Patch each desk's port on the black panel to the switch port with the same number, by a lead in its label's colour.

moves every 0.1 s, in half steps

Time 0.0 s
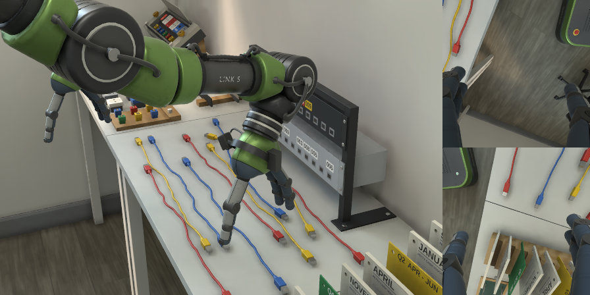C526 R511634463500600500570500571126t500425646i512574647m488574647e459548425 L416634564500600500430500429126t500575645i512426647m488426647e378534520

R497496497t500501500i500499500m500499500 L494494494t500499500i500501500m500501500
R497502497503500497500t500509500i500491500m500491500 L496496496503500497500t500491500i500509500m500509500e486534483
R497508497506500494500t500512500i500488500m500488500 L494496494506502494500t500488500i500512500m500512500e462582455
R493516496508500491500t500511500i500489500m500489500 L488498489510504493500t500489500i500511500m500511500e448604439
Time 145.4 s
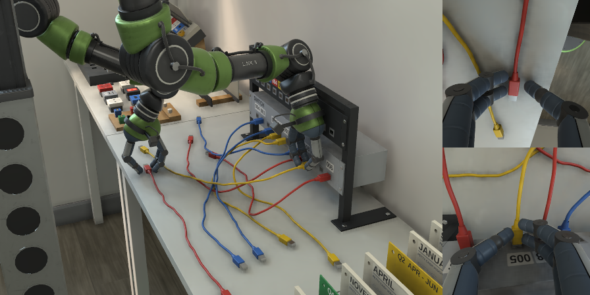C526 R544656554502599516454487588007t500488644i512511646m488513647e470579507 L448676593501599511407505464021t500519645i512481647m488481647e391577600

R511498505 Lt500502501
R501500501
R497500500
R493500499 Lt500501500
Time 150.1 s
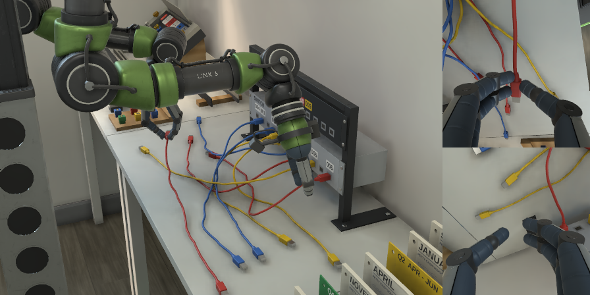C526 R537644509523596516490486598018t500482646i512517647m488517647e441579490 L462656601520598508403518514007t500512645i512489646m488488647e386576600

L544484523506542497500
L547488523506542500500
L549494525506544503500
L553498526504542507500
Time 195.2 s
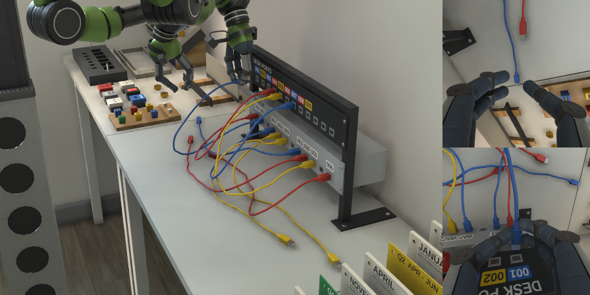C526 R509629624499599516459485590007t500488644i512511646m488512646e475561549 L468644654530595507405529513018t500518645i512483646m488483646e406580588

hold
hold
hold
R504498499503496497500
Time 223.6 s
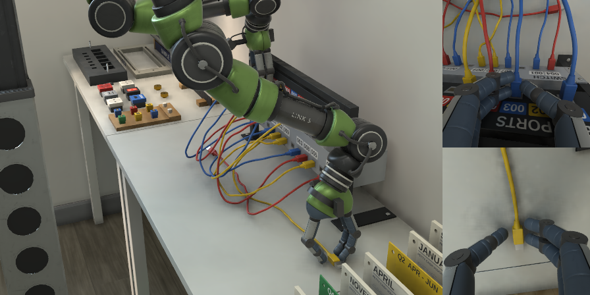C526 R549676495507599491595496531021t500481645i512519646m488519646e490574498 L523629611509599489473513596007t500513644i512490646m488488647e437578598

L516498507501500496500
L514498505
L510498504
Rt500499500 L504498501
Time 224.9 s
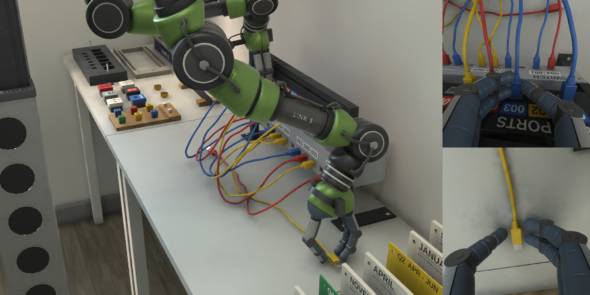C526 R550676495506599491595497530020t500481646i512518646m488517646e489575498 L522629611510599490474513596007t500513644i512490646m488488647e435579598

R500502497i500495500m500496500 L497498500t500498499i500500499m500502498
Rt500506500i500495500m500495500 Lt500504501i500494501m500496500
Rt500506500i500495500 L497496500t500505501i500493500m500495500
Rt500503500i500495500m500498500 L489478497t500505501i500493500m500496500
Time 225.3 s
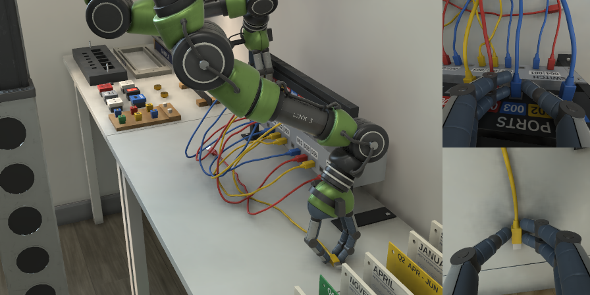C526 R550676495506599491595497530011t500486646i512513647m488514647e489575498 L522629611510599490474513596015t500517645i512485646m488484647e435579598

Rt500504498i500498499m500497499 L476462493500498500500i500497500
Rt500511495i500493497m500492497 L446458495499494499500t500501500m500499500
Rt500517491i500488494m500486494 L415468502494490497500
Rt500519491i500486494m500484493 L393484516493484496500
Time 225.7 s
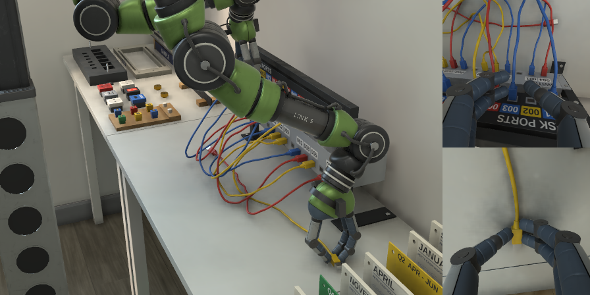C526 R550676495507599491595496531008t500488644i512512646m488513646e490575498 L512622610512599489470515594019t500519645i512482646m488483647e427580598

R496498501 L386496532491482497500
R486478500500498500500m500485494 L393508553493480496500
R472458501500496500500t500515493i500489495m500487495 L404516568493482496500
R439452508501486499500t500512495i500491496m500490496 L412524579493482496500
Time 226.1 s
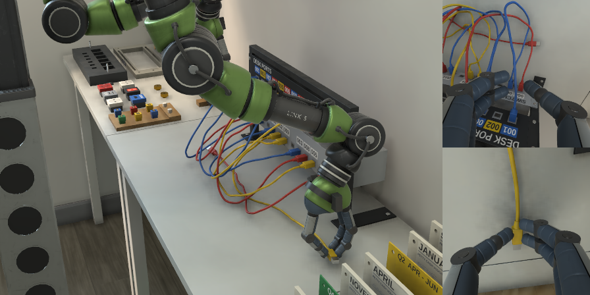C526 R548673495507599492595496532007t500488644i512512646m488513646e485576498 L495623618516598486460519590019t500518645i512483646m488483647e409580597

R407458519501478499500i500490496m500489495 L418528585493482496500
R382466528501470499500t500515494i500489496m500487495 L422538583494480494500
R372470532501466499500t500516492i500487495m500486494 L428548581494480494500
R370474534503464497500t500517492i500486494m500485494 L435562573496482496500
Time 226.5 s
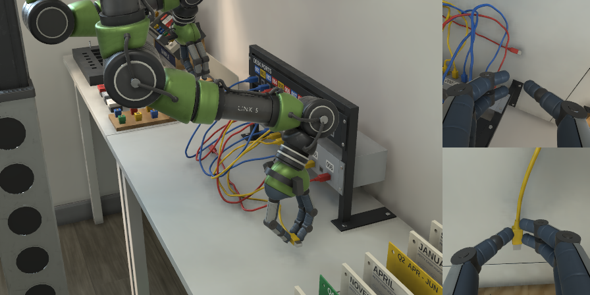C526 R530666499509599494589495546007t500488644i512512646m488513646e461581496 L481630633521596483451525583019t500518645i512483646m488483647e401579591

R370476534503464497500 L442570566496482496500
R373476533503464497500 L454568553497484494500
R373474533504464496500 L464560540499488496500
R376472539508464491500 L479538522500492497500
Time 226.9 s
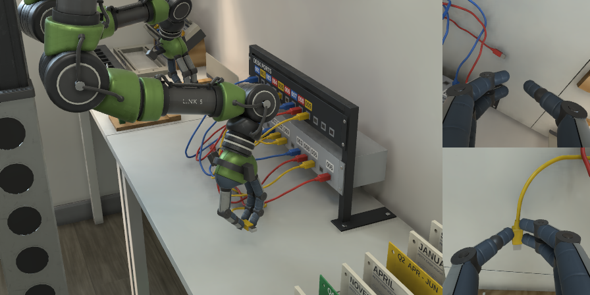C526 R507662506512599497576492565007t500489644i512512646m488513646e437579488 L473642643526595482444530577019t500518645i512483646m488483647e401579586

R382470545511462488500 L490518510
R396464556515462487500
R409460565520462485500
R425458578524462487500
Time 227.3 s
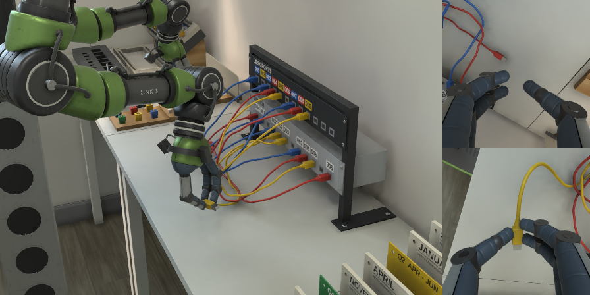C526 R486655517521597511555479581007t500489644i512512646m488513646e427572468 L471644645526595483443530576019t500518645i512483646m488483647e401579585

R438456587528464488500
R452450598530464490500
R462446608530466492500
R467444612528464494500
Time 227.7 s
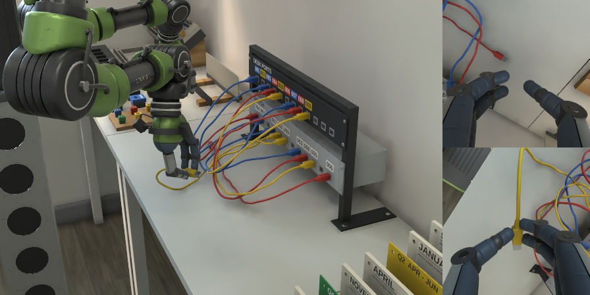C526 R477645535522592532534462586007t500489644i512512646m488513646e438569454 L472644645526595483443530576019t500518645i512483646m488483647e401579585

R470444615527464492500
R470444615524464492500
R472444615518462493500
R480446616514460491500 L499500499
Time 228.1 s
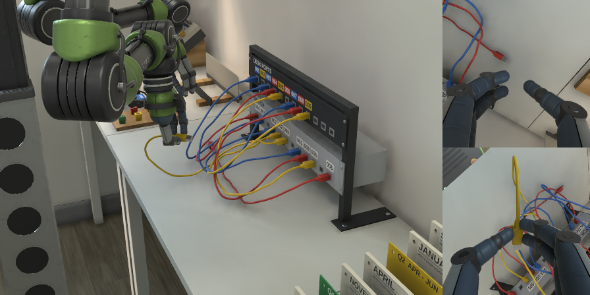C526 R473637553518586547515450585007t500489644i512512646m488513646e449573458 L472644645526595483443530576019t500518645i512483646m488483647e401579586

R488450616508458489500
R501458615504458487500
R516464610500458483500
R533474607497460480500t500512495i500490496m500489496
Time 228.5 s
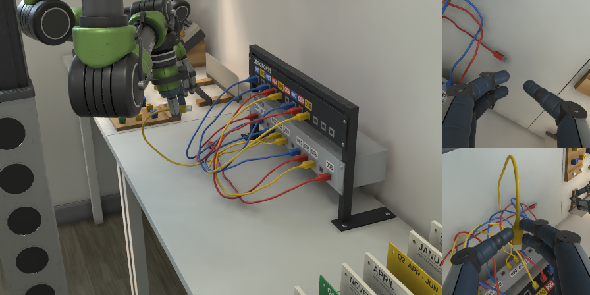C526 R473628577511584554485448584007t500489644i512512646m488513646e454578474 L471644645526595483443530576019t500518645i512483646m488483647e401579585

R547480604494460480500t500511495i500491496
R564488601490462482500
R577494599484464485500t500512495i500490496
R585498596476470488500t500514494i500488496m500487495
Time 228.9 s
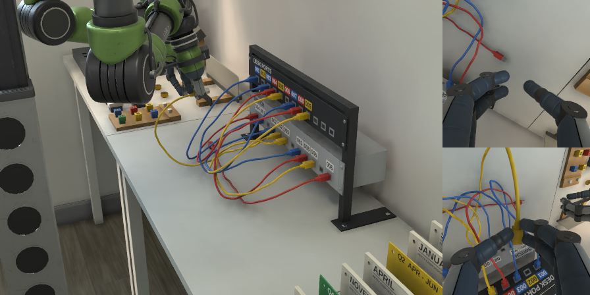C526 R484626595507587550460457581008t500488644i512512646m488514647e456581495 L471644645526595483443530576019t500518645i512483646m488483647e401579585

R588500593470478493500t500516492i500487494m500486494
R588502582467486499500t500517492i500486494m500485494
R586506569468494505500
R582508554470502508500
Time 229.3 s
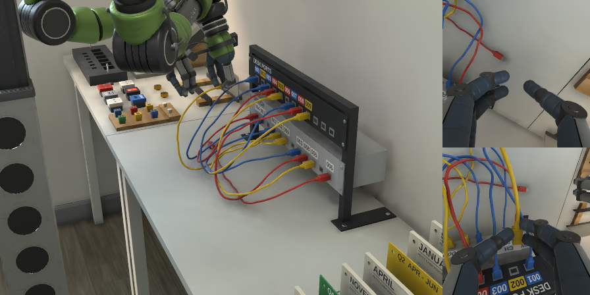C526 R500628610503595532453473584007t500489644i512512646m488514647e464577521 L472644645526595483443530576019t500518645i512483646m488483647e401579585

R574508541473506508500
R564508529476508508500
R551506519480510506500
R531502511487508504500t500514494i500488496m500487495
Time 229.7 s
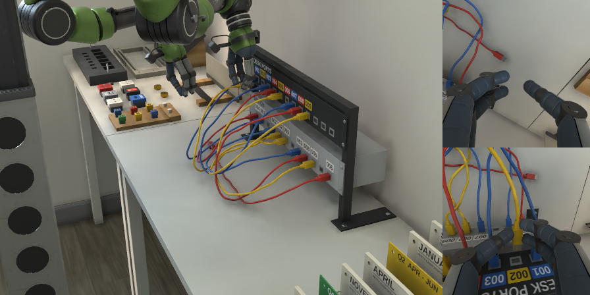C526 R511629615500598517459484590007t500489644i512512646m488514647e473568539 L472644645526595483443530576019t500518645i512483646m488483647e401579585

R513500504t500511495i500491496m500489496
hold
hold
hold
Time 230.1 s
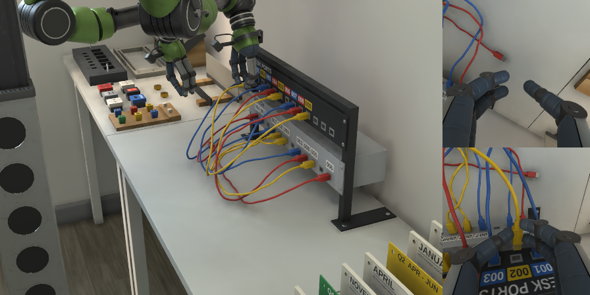C526 R512629616499599516460485590008t500488644i512512646m488514647e474566542 L471644645526595483443530576019t500518645i512483646m488483647e401579585

hold
hold
R499498496 L500496497
L500496497
hold
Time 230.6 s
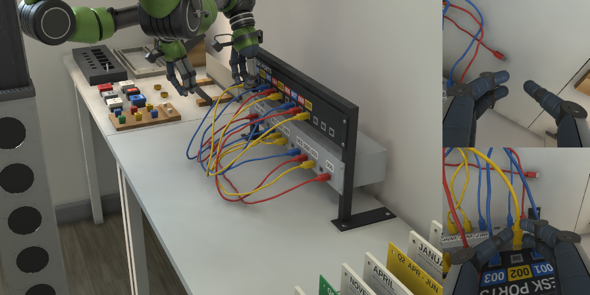C526 R512629615499599516460485590008t500488644i512512646m488514647e474566542 L472644645526595483443530576019t500518645i512483646m488483647e401579585

hold
R506498497501494499500 L500498497
R513498498501490496500
R520498500501490496500
R523498502501494496500
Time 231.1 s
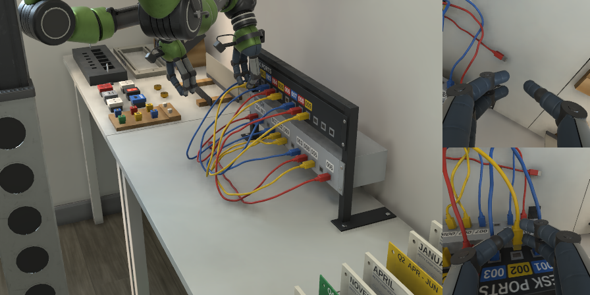C526 R514629616500599517455485588008t500488644i512512646m488514647e474566542 L472644645526595483443530576019t500518645i512483646m488483647e401579585

R521498504
R520498505
R518498504
R523500505t500513495i500489496m500487495
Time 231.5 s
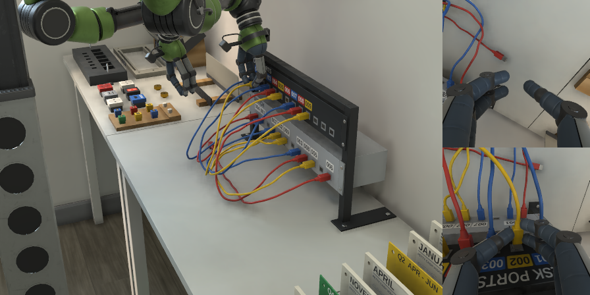C526 R518629617501599517454485588007t500489644i512513646m488514647e476565543 L472644645526595483443530576019t500518645i512483646m488483647e401579585

R527500507t500514494i500487495m500486494
R527500507t500516492i500485494m500485493
R526500505
hold
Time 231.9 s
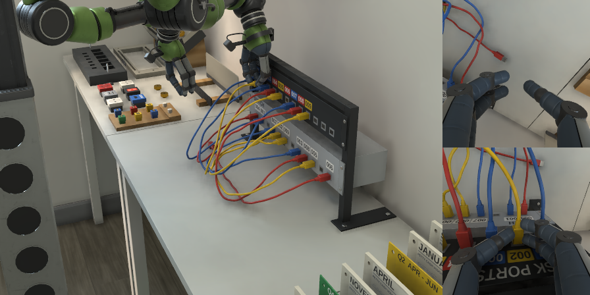C526 R520629618500599516454486588007t500490643i512513646m488514647e478563545 L471644644526595483443530576019t500518645i512483646m488483647e401579586

Rt500515493
R514498503
R510498501
R504498499
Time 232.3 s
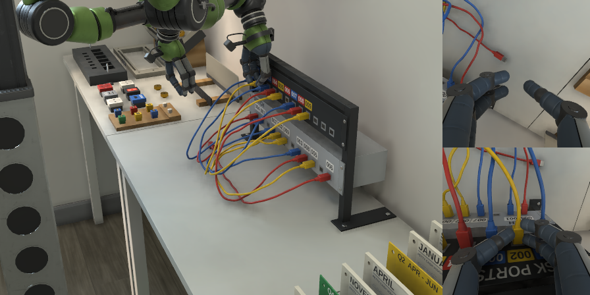C526 R520629618500599516454486588007t500490644i512513646m488514647e478563545 L471644645526595483443530576019t500518645i512483646m488483647e401579586

R499498496
R494498494
R494498494
hold
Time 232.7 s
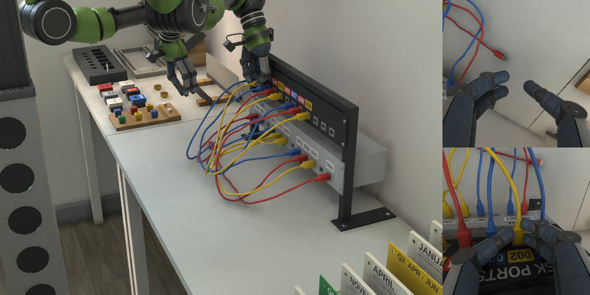C526 R520629618501599517454485588007t500490644i512513646m488514647e477564544 L472644645526595483443530576019t500518645i512483646m488483647e401579586

Rt500513494i500488495m500486495
hold
Rt500515493i500486494m500485494
L499500496500498500500t500504500i500496500m500496500
Rt500510495i500490496m500489495 L501506496501490501500
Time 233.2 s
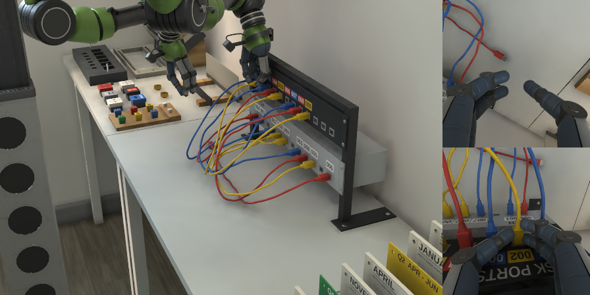C526 R520629618501599517454485588007t500490644i512513646m488514647e477564544 L472644645526595483442530576020t500519645i512482646m488482647e401579585

R499500496t500500499i500498499m500496498 L503512494504480504500t500503500i500497500
Rt500493501i500503500m500502499 L504516493506470506500
R497496494t500492502i500504500m500503500 L505520491509464505500
R490480490506496497500t500492502i500504500 L508522491507462507500
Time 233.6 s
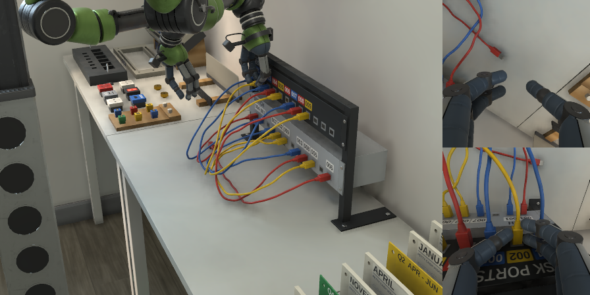C526 R519629618501599517454485588012t500487644i512515646m488516646e477564544 L472647644526596490430526567026t500522645i512479646m488479647e401579587

R478464482514492494500t500492502 L508522491507460507500
R455460460520492491500t500493502i500501500 L508522491504460507500
R437466433522496491500t500499501 L507522490504460507500
R433480405520502494500t500502500 L505522491504460507500
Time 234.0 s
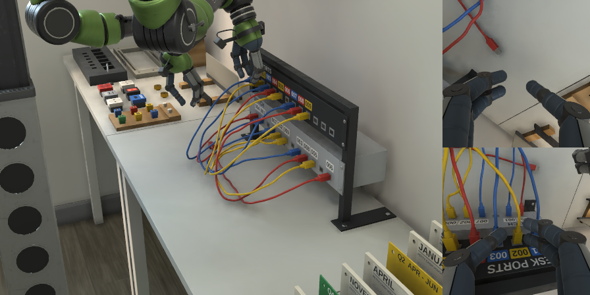C526 R513623612505596527450479584021t500479646i512517646m488517647e470572531 L474652643523597499415520548026t500522645i512479646m488479647e403580590

R446490386515506495500 L507522493506460508500
R472500376510508498500 L507522493504460510500
R499506371506510500500 L510522493503462508500
R519510371503512503500 L510524493503462508500
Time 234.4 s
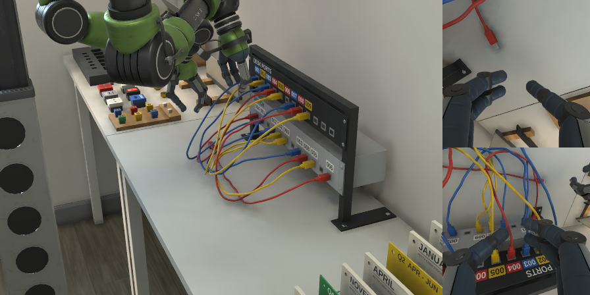C526 R507622594508594534453474584019t500481646i512517646m488517647e462580509 L475655642517598507405515528026t500522645i512479646m488479647e409580594

R527510371501514501500 L508524494502460507500
R527510371499514501500 L507524493502460507500
R527510371497514503500 L507524493501460504500
R526510372496516504500 L507524493501460504500
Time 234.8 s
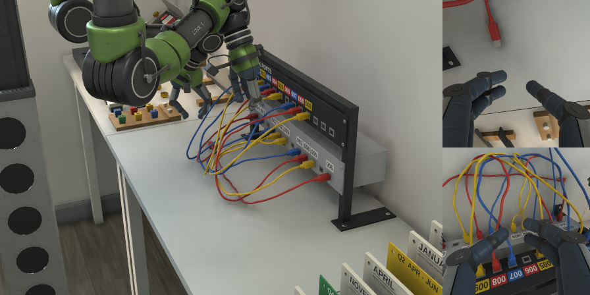C526 R513624568509594534461472588019t500482646i512517646m488517647e455581493 L477661641510599512400510501026t500522645i512479646m488479647e414581597

R526510372494516506500 L507524493501460504500
R527510374492518509500 L510524493499460504500
R529510372493518510500 L511522491496462504500
R529512372493518510500 L513520490494466503500
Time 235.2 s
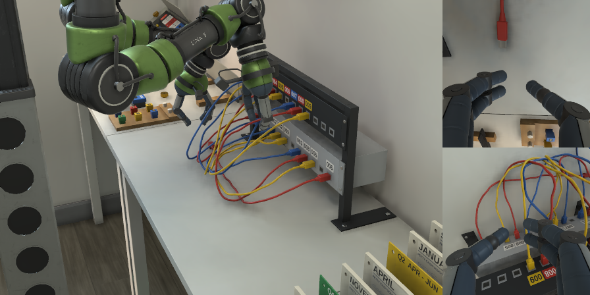C526 R518626545507595530472473592019t500482646i512517646m488517647e447580486 L479665640504599514403507477026t500522645i512479646m488479647e421581600

R527514374496518510500 L514518486493472502500
R525522376499516507500 L512518481493476499500
R522532379501516504500 L514516480493478499500
R518550387501514501500 L514514480493478499500
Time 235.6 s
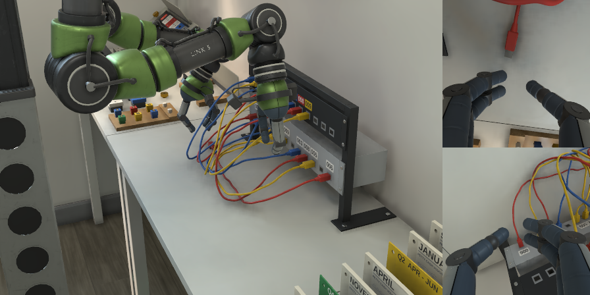C526 R523630523505596529483472595019t500482646i512517646m488517647e439579487 L481669637501599510408505461026t500522645i512479646m488479647e425580603

R515562398501512499500 L515514479493478499500
R511568416501510499500 L518514476493482499500
R506564436501508499500 L521514470493484499500
R502544463 L522510466494490500500
